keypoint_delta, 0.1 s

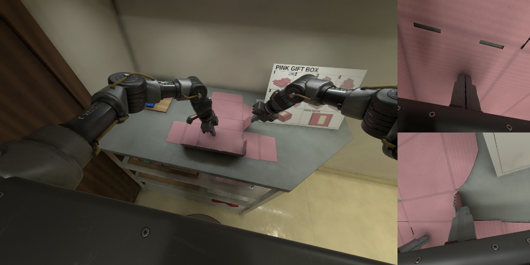R 281 590 507, -32 91 25, 91 37 -19, 0. L 79 634 451, 33 94 -7, 20 0 98, 0. Base. Head 11 54. Camera 651, 0 81 59, 100 0 0

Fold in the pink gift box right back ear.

R460499506514505502515503502 L501513500501500503499500494 B500500500 E499500
